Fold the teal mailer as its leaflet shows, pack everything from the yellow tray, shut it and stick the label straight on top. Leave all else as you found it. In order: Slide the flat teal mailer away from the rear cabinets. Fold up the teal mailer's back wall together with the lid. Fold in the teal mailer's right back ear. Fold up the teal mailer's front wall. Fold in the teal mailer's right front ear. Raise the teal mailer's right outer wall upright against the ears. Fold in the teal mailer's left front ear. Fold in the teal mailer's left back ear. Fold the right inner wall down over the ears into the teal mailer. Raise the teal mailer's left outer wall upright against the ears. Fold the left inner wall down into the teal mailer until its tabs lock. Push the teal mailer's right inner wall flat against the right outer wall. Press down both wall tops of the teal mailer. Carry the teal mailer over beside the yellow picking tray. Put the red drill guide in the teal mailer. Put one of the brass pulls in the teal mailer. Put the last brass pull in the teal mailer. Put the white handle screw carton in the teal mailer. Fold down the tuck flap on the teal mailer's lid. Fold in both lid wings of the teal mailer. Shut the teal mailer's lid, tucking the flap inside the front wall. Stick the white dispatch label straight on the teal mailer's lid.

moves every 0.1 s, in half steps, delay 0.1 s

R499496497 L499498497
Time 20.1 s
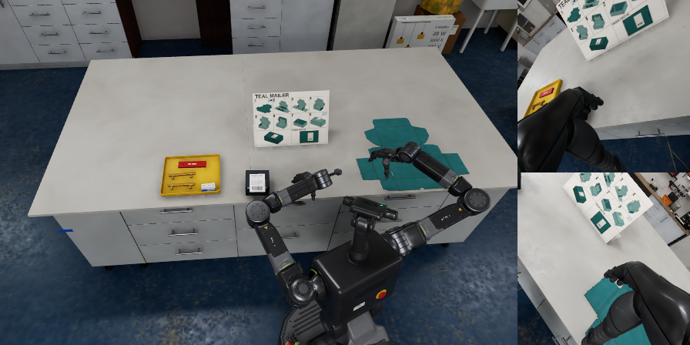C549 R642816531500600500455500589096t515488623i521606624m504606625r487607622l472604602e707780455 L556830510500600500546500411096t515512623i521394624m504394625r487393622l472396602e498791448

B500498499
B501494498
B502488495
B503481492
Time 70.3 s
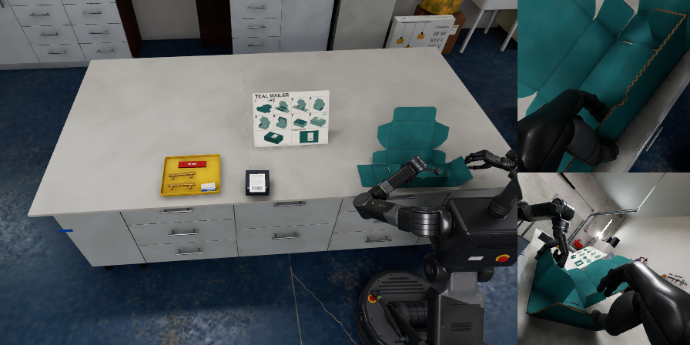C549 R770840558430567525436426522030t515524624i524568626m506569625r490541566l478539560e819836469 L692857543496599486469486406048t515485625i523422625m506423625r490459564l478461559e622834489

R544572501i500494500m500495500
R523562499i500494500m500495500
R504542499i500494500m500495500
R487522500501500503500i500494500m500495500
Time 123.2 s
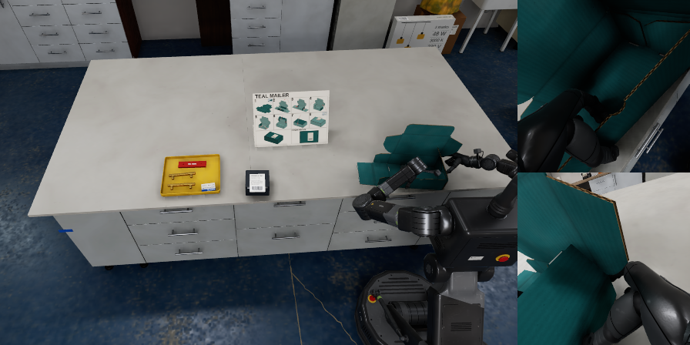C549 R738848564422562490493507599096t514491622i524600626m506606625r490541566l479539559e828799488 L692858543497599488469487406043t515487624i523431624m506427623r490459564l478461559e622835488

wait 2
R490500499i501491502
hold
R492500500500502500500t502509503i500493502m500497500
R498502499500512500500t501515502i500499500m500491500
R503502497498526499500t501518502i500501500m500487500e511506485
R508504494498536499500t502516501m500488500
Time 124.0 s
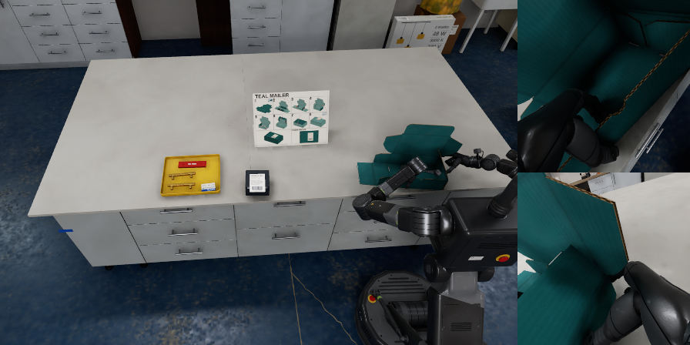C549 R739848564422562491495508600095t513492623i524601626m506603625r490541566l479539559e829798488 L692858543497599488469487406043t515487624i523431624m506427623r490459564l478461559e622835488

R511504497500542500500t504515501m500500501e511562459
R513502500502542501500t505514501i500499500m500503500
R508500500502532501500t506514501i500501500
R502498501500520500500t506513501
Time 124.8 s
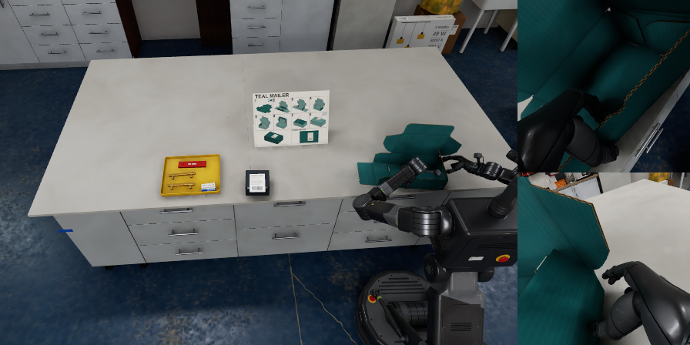C549 R742848561423562515526508596071t510512624i524600626m506597625r490541566l479539559e831808479 L692858543497599488469487406043t515487625i523431624m506427623r490459564l478461559e622835488

R494502498497504501500t506534487i499477498m500479496r500500497l501500497
R497502497t504520491i499480495m499483496r500500497l501501498
R495500494t501502500i500482494m499485497l501501498
R495500494t497463513i502504500m500506504r500499503l500500502
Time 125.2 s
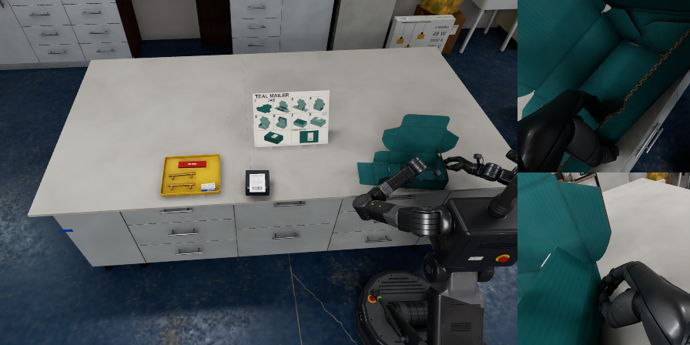C549 R742848560423562516527509596000t518555612i522571625m506569621r490541562l479540555e831809478 L692858543497599488469487406043t515487625i523431624m506427623r490459564l478461559e622835488

R495500494i503511503
R495500494498502499500i502514503r500499503
R492502493t500483502i501505501r500500502l500500502
R490502493t502486501i499500500
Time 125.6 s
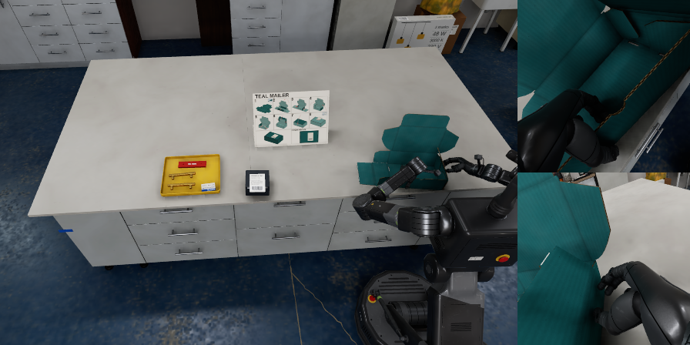C549 R742848558423562516528509596032t513528623i524576626m506574625r490540564l479540557e832809478 L692858543497599488469487406043t515487625i523431624m506427623r490459564l478461559e622835488

R490502493497500501500t503486501i499498500l500500502
R490500493497502501500t504485502
R490500493496502501500t505486502l500499501
R488500492t506486502
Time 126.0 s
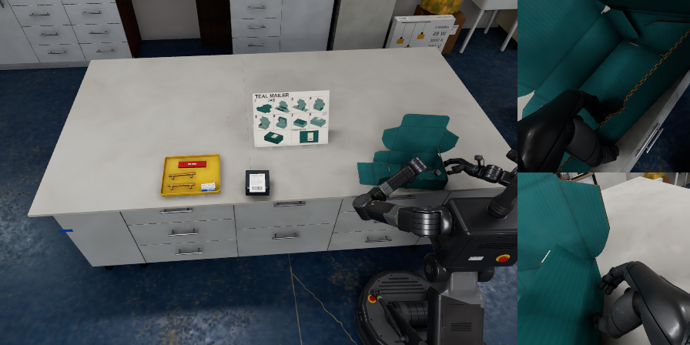C549 R742848557423562516529511595038t512522623i524576626m506575625r490540566l479540559e832809477 L692858543497599488469487406043t515487625i523431624m506427623r490459564l478461559e622835488

R487500494t507487502
R487500494497502501500t508487501
R487502496t509486501
Rt510486501
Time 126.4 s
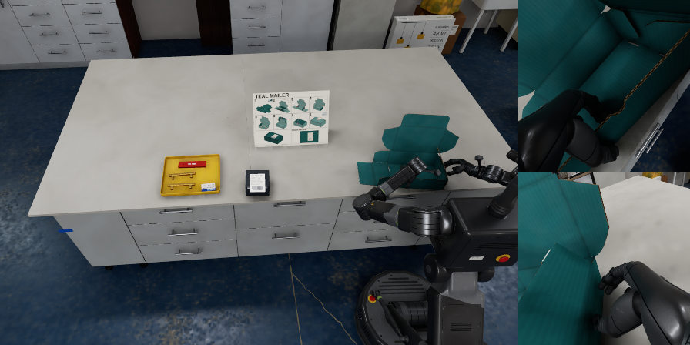C549 R742848556424563516530512595040t511520624i524576626m506575625r490540566l479539560e833809477 L692858543497599488469487406043t515487625i523431624m506427623r490459564l478461559e622835488

Rt511486501
Rt511486501
Rt512485501
R486498498516500501500
R487492496542500499500t512485501e495556461
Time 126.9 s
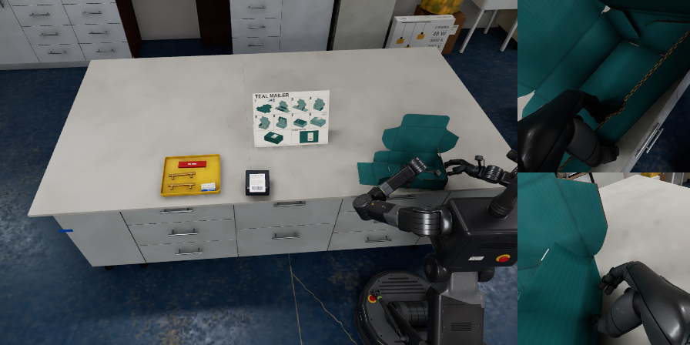C549 R742848556424563517530511595041t513519624i524576626m506575625r490540566l479539560e833809476 L692858543497599488469487406043t515487625i523431624m506427623r490459564l478461559e622835488

R487490494561500498500t513486501e489582440
R489488495568496498500
R487488496569482501500
R483488495569468501500t512489500
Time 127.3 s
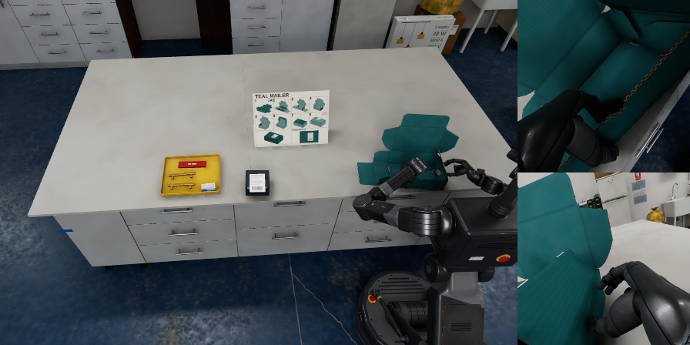C549 R743845556425554538528473592045t514515625i524576626m506575625r490540566l479539560e832820467 L692858543497599488469487406043t514487625i523431624m506427623r490459564l478461559e621834488

R482492492568458498500t512491500
R482500490562446490500t512493500
R481502488559436479500t512495500e448552507
R476498488561426467500t510497499e477500560
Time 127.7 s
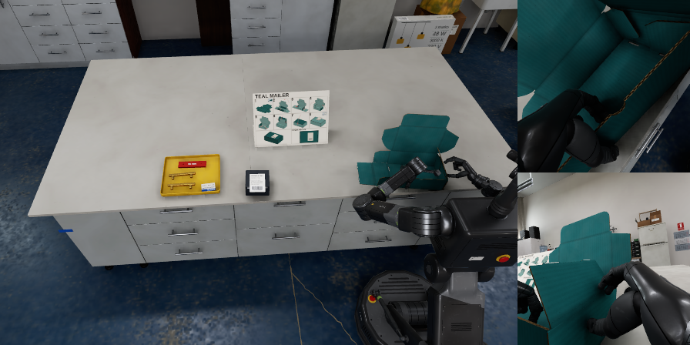C549 R741843554415542533497435576050t519511625i524576626m506575625r490540566l479539560e822839454 L692858543497599488469487406043t514487625i523431624m506427623r490459564l478461559e621834488

R473494487568422456500t505501499e491472589
R470500482567424448500t493507500m501500501e489464595
R473508485550440453500t490508500e493464577
R482514490530460463500t491507500
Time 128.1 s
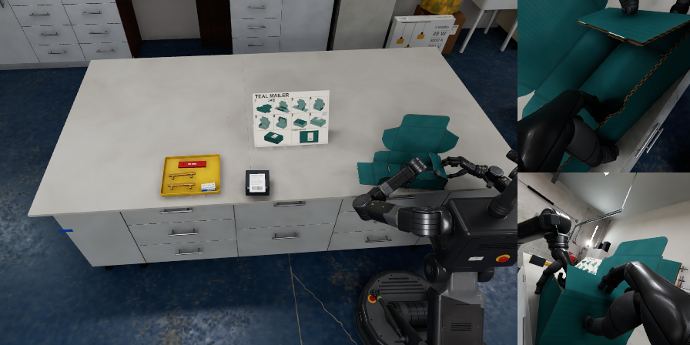C549 R737842550419557513448419528049t522512625i523576626m506577625r490540566l479539560e819836468 L692858543497599488469487406043t515486625i523431624m506427623r490459564l478461559e622835488

R485520493517472472500
R483524493510480476500t498502500m501496501
R483526495503486482500i501497500m501494501
R485528495500492487500
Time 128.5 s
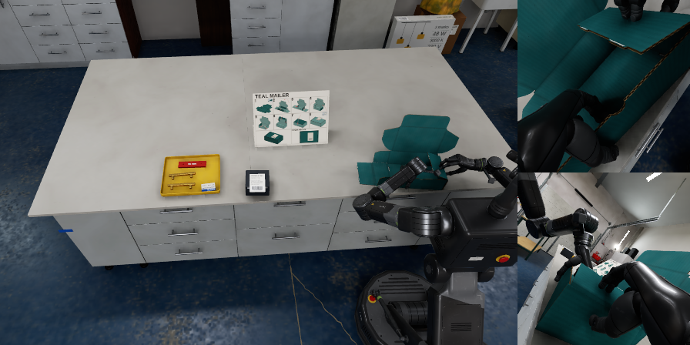C549 R736842550427567509433426509046t515518625i523578626m506579625r490540566l479539560e818831477 L692858543497599488469487406043t514486625i523431624m506427623r490459564l478461559e622835488

R483530495i501496499m502493501
Ri501495499m502492501
Ri501494499
R485530493497496491500m502491502
Ri500494500
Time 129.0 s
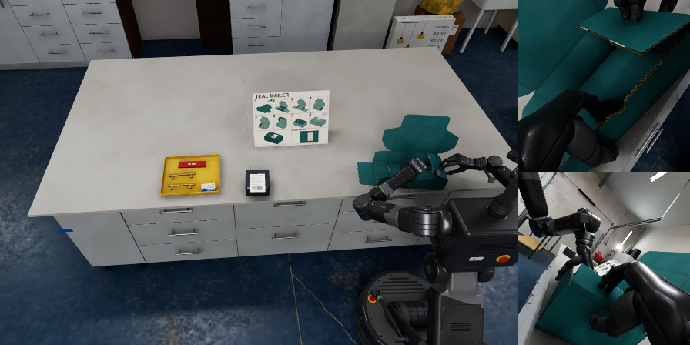C549 R736841550427568509433427508045t515518625i524577625m506578625r490540566l479539560e818830478 L692858543497599488469487406043t514486625i523431624m506427623r490459564l478461559e622835488

Rm501491502 L497526495
Rm501491501 L497502495
Rm502490501 L497466495
Ri499495499 L499424497t501500500
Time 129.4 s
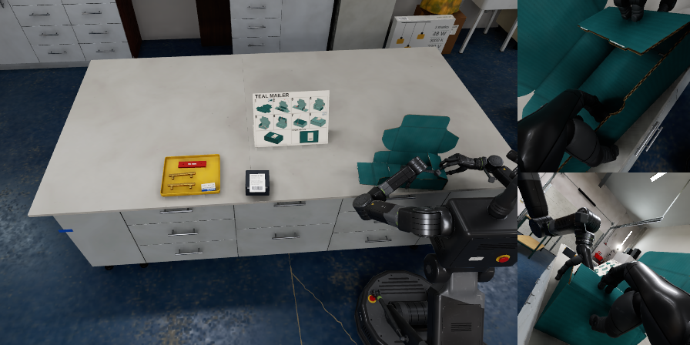C549 R736841550427568509432427508044t515518625i524576626m506578626r490540566l479539560e818830478 L691857542496599486469485406044t515486625i523428625m506424624r490459564l478461559e622834488

Ri499494499m500486499 L498390499t500498499i501500500m500500501r500501502l500500501
Rm500486497 L489402495505508497500t500494500i500502500m500504500
L472436489511518491500m500505500r500500501
Rm500487496 L454470486516526488500t500498500i500501500m500501500
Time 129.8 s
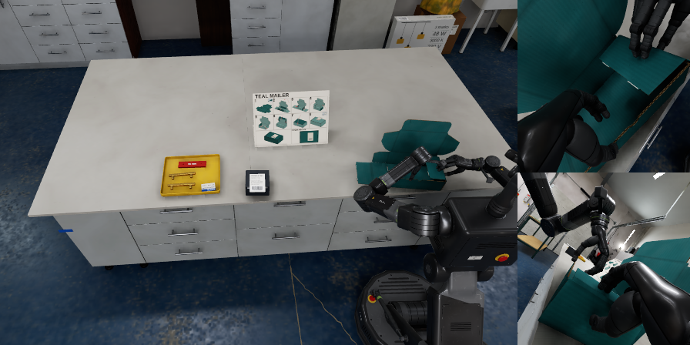C549 R734843549428569507431428507043t515518625i524575625m507578628r490540566l479539560e818831478 L690840541496599487466487407041t515482624i524428625m506425625r490460566l478461559e623828495

Rm499487496 L446484485519530485500t501488498i500507499m500505499r500499498l501500499
Ri499496500m499487496 L448490486522534484500t500498500i500501500m500502500r499500500l501500500
L448490486522534484500t501491499i500504500m500505499r500500499l500500499
Ri499497500m499488496 L450490486522532484500t500503501i500497501m500499501r500500501l500500501
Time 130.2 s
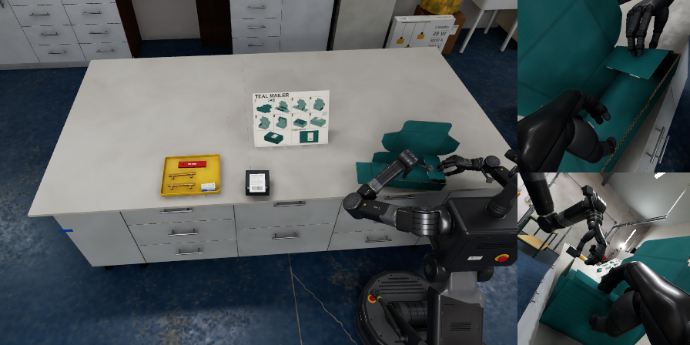C549 R734843549429570507431428507042t515518625i523574625m507576626r490540566l479539560e818831478 L681836539505600500446503416030t515475624i524431625m506430625r490460565l479461559e610828485

L449492488520532483500i500498500r500500501
L449494488520532483500
Ri500498499m499489497 L449494490521532486500
Ri501499499 L452492491521530486500
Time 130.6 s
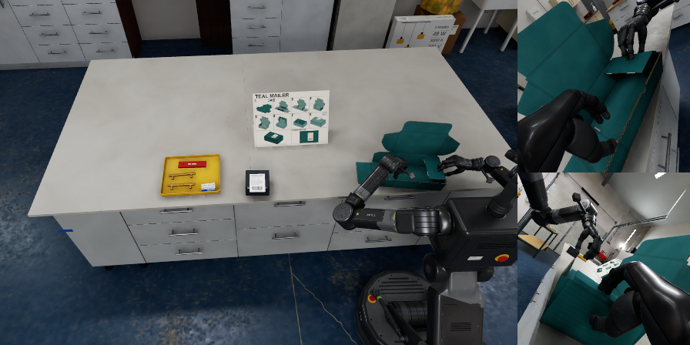C549 R734843549429570507431428507041t515518625i523574625m507575625r490540566l479539560e818831478 L671834537518598512431521431033t515477624i524429625m506429626r490460566l479461560e596827470

L460492494517528486500
Ri501499500m499490498 L472494495511520491500
hold
Ri500500501
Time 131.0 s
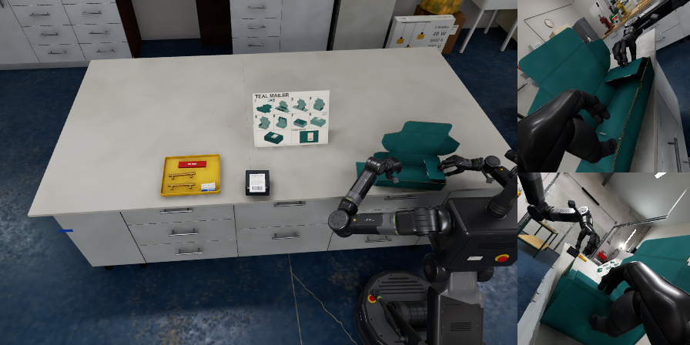C549 R734843549429570507431428507041t515518625i524574625m506575625r490540566l479539560e818831478 L664833536527594519423533446033t515477625i524429625m506429626r490460566l479461560e589824459

L504500501500500500500
Rm499490498
L494506498501504498500
L476522490502518494500
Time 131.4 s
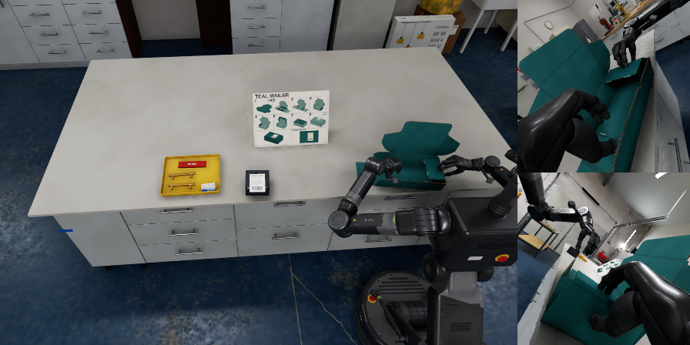C549 R734844549429570507431428507042t515518625i524575626m506575625r490540566l479539560e818831478 L664833536528594519423533446033t515477625i524429625m506429626r490460566l479461560e589824459

L455536482503532490500
L446544477504538487500
Ri500500499 L446544477504540487500
L448544479506540487500
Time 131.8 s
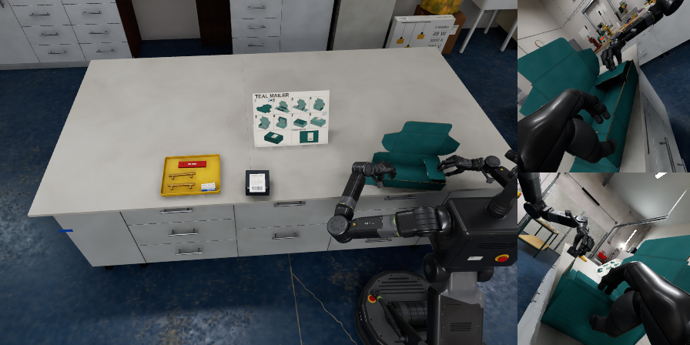C549 R734844549429570507430428507042t515518625i524575626m506575625r490540566l479539560e818831478 L656840532538592514416540463033t515477625i524429625m506429626r490460566l479461560e587825453

L452542481506540487500
Rm500490498 L455544484505538489500
L467548492503534490500
L491550516502520494500
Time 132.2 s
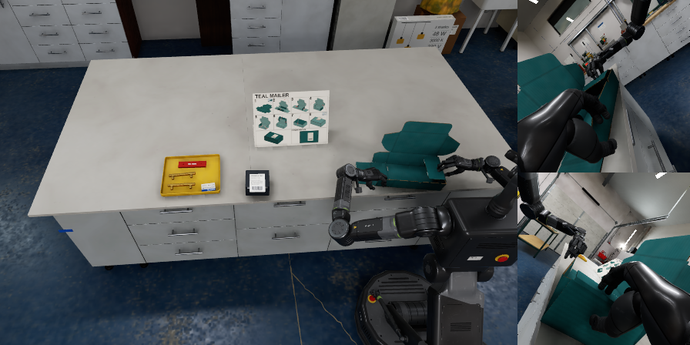C549 R734844549429570507430428507042t515518625i524575625m506575625r490540566l479539560e818831478 L647848528548587507413549488033t515477625i524429625m506429626r490460566l479461560e589829451

Rm500491498 L512544542
Ri500500501 L515522567
L512498581
L524486583
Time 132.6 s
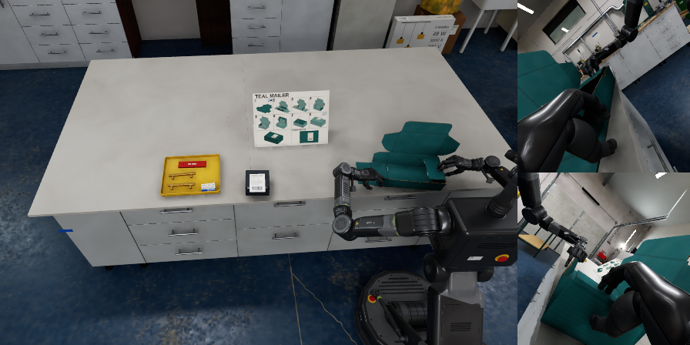C549 R734844549429570507430428507043t515518625i524576625m506575625r490540566l479539560e818831478 L648855537550586504414551493033t515477625i524429625m506429626r490460566l479461560e595833460

L546486573m500500499
L567488554
L581488536
Rm500490498 L589492511e527510521
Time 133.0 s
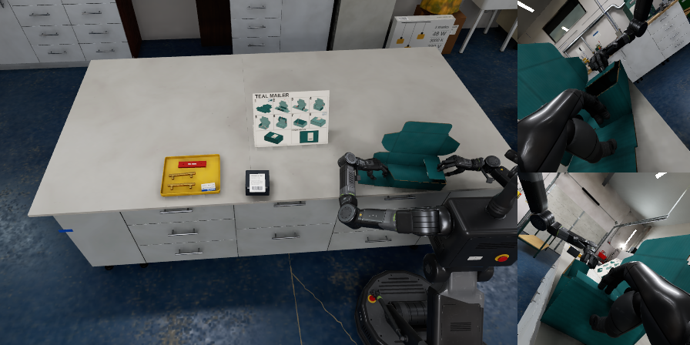C549 R734844549429570507430428507043t515518625i524576626m506576625r490540566l479539560e818831478 L658853550550586504414550493033t515477625i524429625m506430625r490460566l479461560e603833474

L586494493
Ri500499499 L574498477m500498501
L543500478m500499501
L480494502i500498501
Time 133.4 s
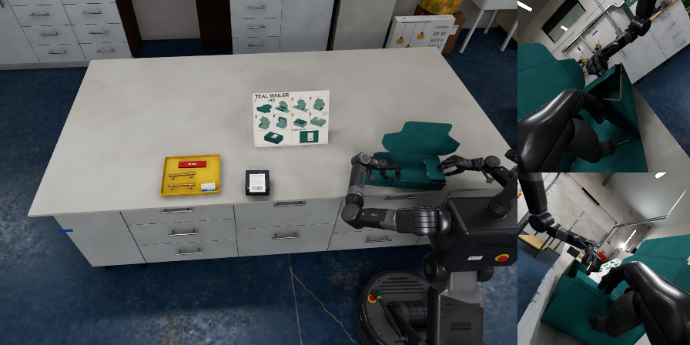C549 R734844549429570507431428507043t515518625i524576625m507576625r490540566l479539560e818831478 L673852548550587504414550493033t515477625i523430625m506428625r490460566l479461560e608835476

L423488524m500501500
L390484524500498500500
L394490517500492500500
Ri500498500 L423492532499478502500
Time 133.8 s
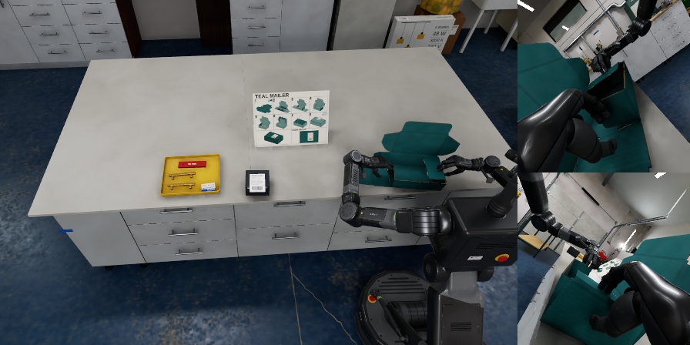C549 R734844549429570507431428507043t515518625i524576625m507576625r490540566l479539560e818831478 L659850551550587505414550492034t515477625i523428626m506429625r490460566l479461560e606833476

L454494553499466504500
Rm499490498 L470494564498460506500
L473496565498458506500
L473496567499458504500e494490505
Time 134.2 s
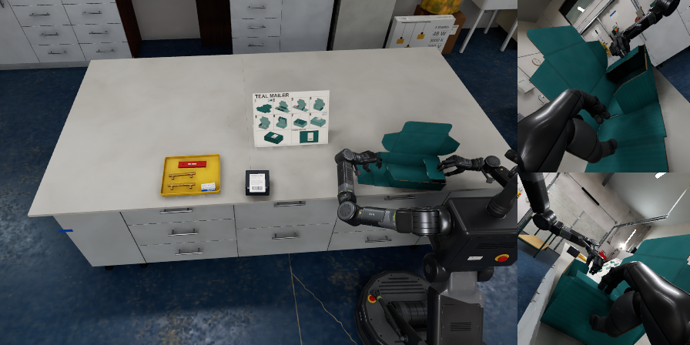C549 R734844549429570507430428507042t515518625i524575625m507576625r490540566l479539560e818831478 L649849562546588514417548473034t515477625i523428626m506429625r490460566l479461560e603830476

L477498568499458504500
L487500576499462504500
Ri500499501 L503506583501468503500
L524510583501478503500
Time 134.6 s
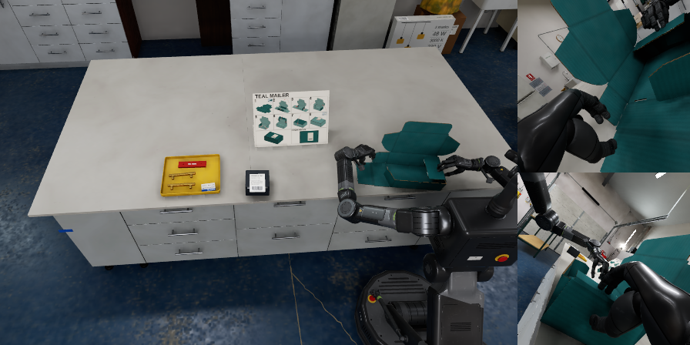C549 R734844549429570507430428507042t515518625i524575625m506575625r490540566l479539560e818831478 L645849576539589525426546451034t515477625i523428626m506429625r490460566l479461560e603829478

L540514565501486503500
L548506515
L544500466503504499500
Ri499499499m499489498 L526494431506514494500
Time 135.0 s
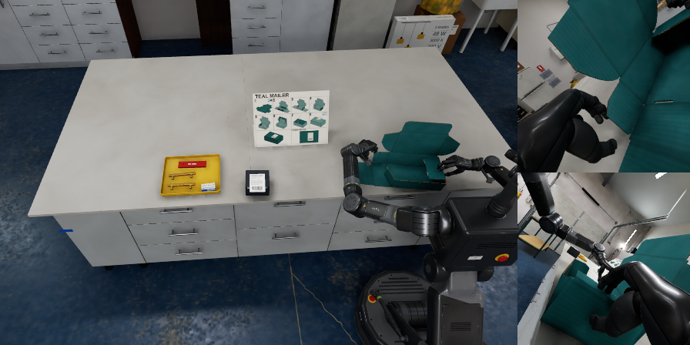C549 R734844549429570507431428507043t515518625i524576626m507576625r490540566l479539560e818831478 L652851585535589528430545445034t515477625i523428626m506429625r490460566l479461560e610828486

L514490421508522488500
L522492423506526487500i501501499
L540492433506528487500
Ri500499500 L561494452506528487500
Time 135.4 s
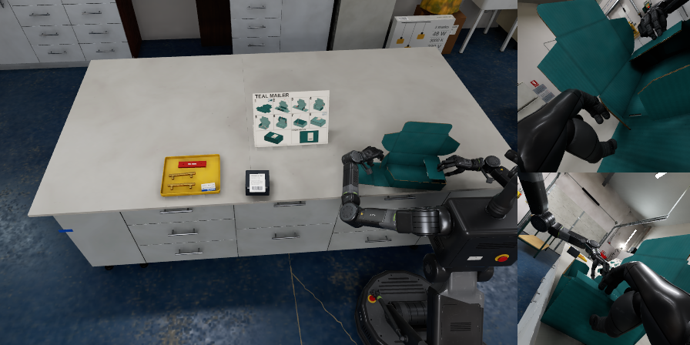C549 R734844549429570507430428507042t515518625i523575625m506575625r490540566l479539560e818831478 L657850570545585526426552457034t515477625i524429625m506429625r490460566l479461560e606833476

L574498471506528487500
Ri501499500 L581500494506528487500
L576502511504526487500i500499500
L560502521504522489500m500499500
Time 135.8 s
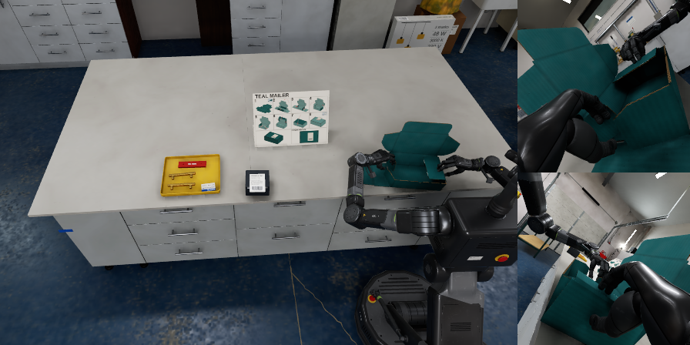C549 R734844549429570507430428507042t515518625i524575625m506575625r490540566l479539560e818831478 L671849565557580520425560474033t515477625i524429625m506430625r490460566l479461560e611837477

L526502517502514492500
L469496499501504496500e485490500
L425492485500492500500e453492469
L409492488499476504500
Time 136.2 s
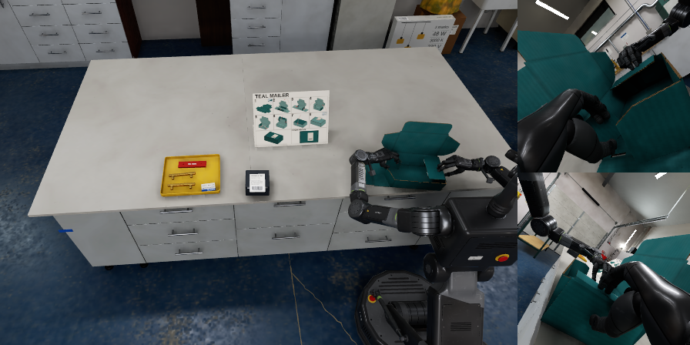C549 R734844549429570507431428507043t515518625i524576625m506576625r490540566l479539560e818831478 L673849567562577517426564481033t515477625i524429625m506429625r490460566l479461560e617837483

L418494500494466505500t500504500i500496501m500495500
L431492506488468505500t500510500i500490501m500490500
Rm500489498 L437486507482478505500t500515500i500486500m500486500
Ri499498500 L446476506472490504500t500517500i500483500m500484500
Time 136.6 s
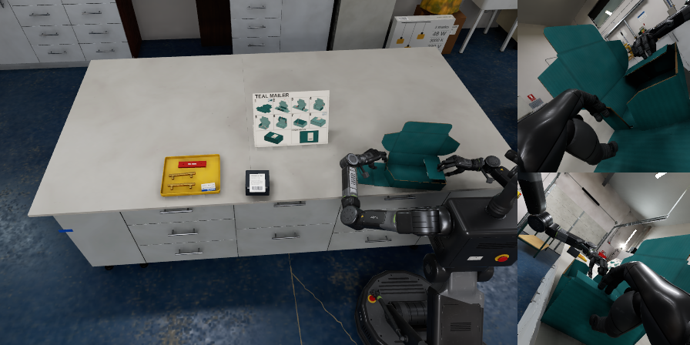C549 R734844549429570507430428507042t515518625i524575625m506576625r490540566l479539560e818831478 L657848567556579524430561463046t515483625i524422626m506422625r490460566l479461560e607836474

L451470503462498501500t500518500i500483500m500483500
L455468503458502499500
L462470501457500497500
Ri500499500 L475472499460496494500
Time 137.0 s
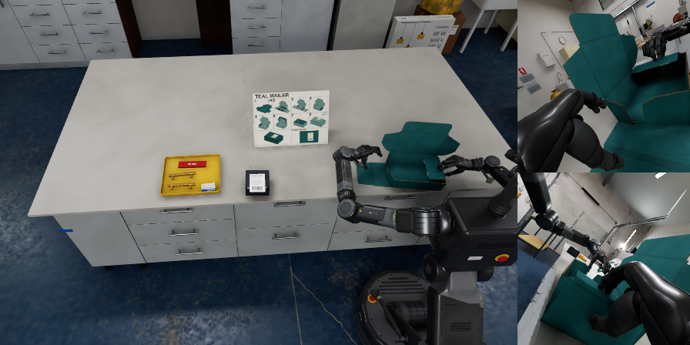C549 R734844549429570507431428507042t515518625i523575625m507575625r490540566l479539560e818831478 L647842567555583505430549448085t515503625i524404626m506403625r490460566l479461560e603828478

R502514501 L487476496461490490500
L491478495461488490500
L493480496465490491500
L496486499479494493500
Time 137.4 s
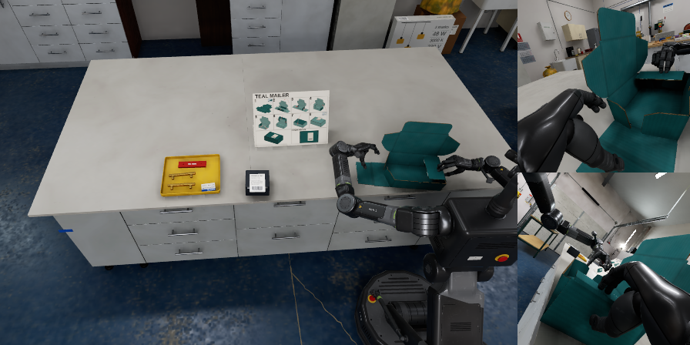C549 R734844549429570507431428507042t515518625i524575625m507575625r490540566l479539560e818831478 L644838565560579487437537432086t515504625i524403626m506403625r490460566l479461560e602823482

L498494499
hold
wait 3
L503500499
L503500497
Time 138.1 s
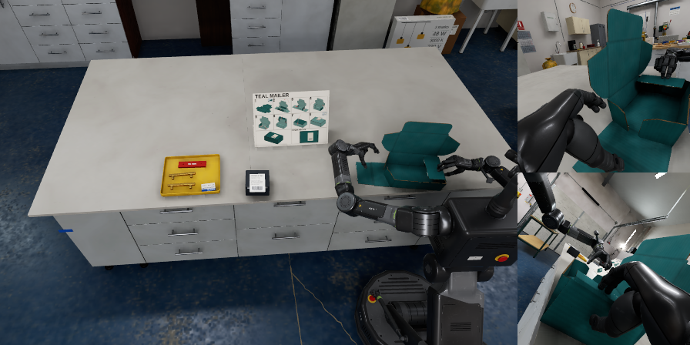C549 R734844549429570507431428507042t515518625i524575625m507575625r490540566l479539560e818831478 L644837565562576483439534429086t515504625i524403626m506403625r490460566l479461560e602822483

Rm499489498
hold
L502498501
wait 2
L498494499490496497500
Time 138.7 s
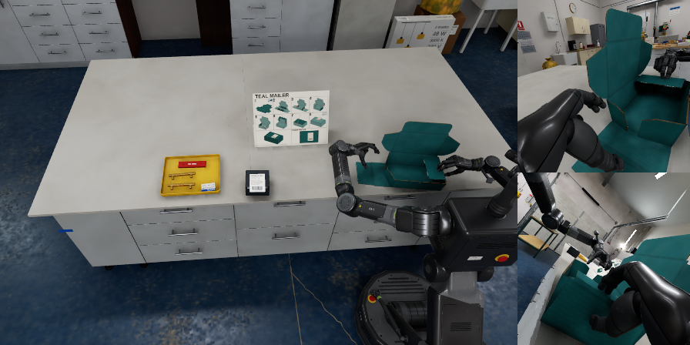C549 R734844549429570507431428507042t515518625i524575625m506575625r490540566l479539560e818831478 L644837565562576483439534429086t515504625i524403626m506403625r490460566l479461560e601822482

L495486496475492492500
L493484496471492493500
L494486498478494495500
hold
